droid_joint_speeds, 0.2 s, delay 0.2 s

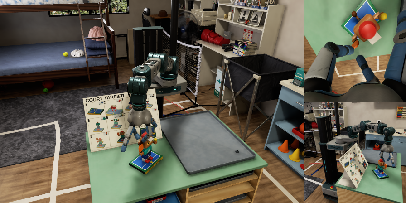R joints -6 42 61 37 -5 81 -66, 665 -293 199, 1 1 -100, 82 57 1, 15, tips 0 -17 157, 113 0 147, 0 17 157, -115 0 145. Torso joints 583. Base. Camera 1481 -499 839, -84 27 -47, 31 95 0

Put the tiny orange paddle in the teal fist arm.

[-0.46, 0.67, -0.51, 0.45, -0.10, -0.15, -0.11, 0.91, 0.000, 0.000, 0.000, 0.004, 0.000, -0.007, 0.000, 0.000, 0.000, -0.005, 0.000, 0.001, 0.000, 0.000, 0.000, 0.00]
